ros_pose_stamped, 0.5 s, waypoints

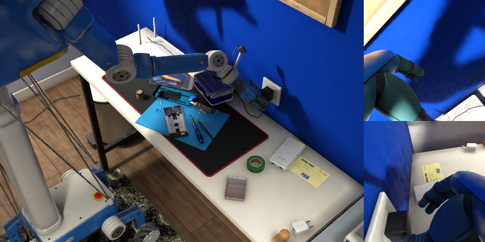R 632 -476 888, 71 -14 -69, -37 -91 -19, 48, tips 15 15 124, 22 78 125, 4 78 126. L 552 21 1168, 0 0 -100, -100 0 0, 96, tips 15 12 123, 21 -106 124, 4 -106 125. Base. Camera -335 -1221 1981, 44 55 -71, 76 -65 -3
right_pose: {position: {x: 0.6324, y: -0.4756, z: 0.8883}, orientation: {x: -0.895, y: 0.215, z: -0.392, w: 0.015}}
right_gripper: {position: 0.0481}
right_thumb: {thumb_x: 0.0151, thumb_y: 0.0150, thumb_z: 0.1244}
right_index: {index_x: 0.0215, index_y: 0.0783, index_z: 0.1252}
right_middle: {middle_x: 0.0044, middle_y: 0.0780, middle_z: 0.1257}
left_pose: {position: {x: 0.5524, y: 0.0214, z: 1.1680}, orientation: {x: 0.708, y: -0.707, z: 0.000, w: 0.000}}
left_gripper: {position: 0.0960}
left_thumb: {thumb_x: 0.0152, thumb_y: 0.0120, thumb_z: 0.1231}
left_index: {index_x: 0.0212, index_y: -0.1057, index_z: 0.1242}
left_middle: {middle_x: 0.0041, middle_y: -0.1062, middle_z: 0.1253}
base: {forward: 0.0000, left: 0.0000, turn_left: 0.000}

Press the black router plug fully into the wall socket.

right_pose: {position: {x: 0.6283, y: -0.4739, z: 0.8871}, orientation: {x: -0.844, y: 0.190, z: -0.500, w: 0.049}}
right_gripper: {position: 0.0381}
right_thumb: {thumb_x: 0.0154, thumb_y: 0.0153, thumb_z: 0.1244}
right_index: {index_x: 0.0215, index_y: 0.0697, index_z: 0.1252}
right_middle: {middle_x: 0.0044, middle_y: 0.0671, middle_z: 0.1251}
left_pose: {position: {x: 0.5524, y: 0.0213, z: 1.1678}, orientation: {x: 0.708, y: -0.707, z: 0.000, w: 0.000}}
